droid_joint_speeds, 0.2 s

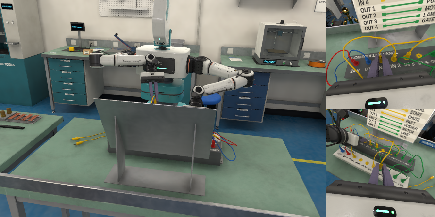R joints 99 15 -86 131 -126 89 90, 406 60 206, 65 32 -68, 44 -90 -1, 12. L joints 85 66 -98 122 -150 62 82, 570 296 104, 78 6 -62, 10 -99 3, 12. Torso joints 360. Base. Camera 1675 448 725, -89 -24 -39, -27 96 3

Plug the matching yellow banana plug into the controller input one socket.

[0.00, 0.00, 0.00, 0.01, 0.00, 0.01, 0.01, 1.00, 0.02, 0.00, 0.01, -0.01, 0.08, -0.01, -0.04, 0.79, 0.000, 0.000, 0.000, 0.00]
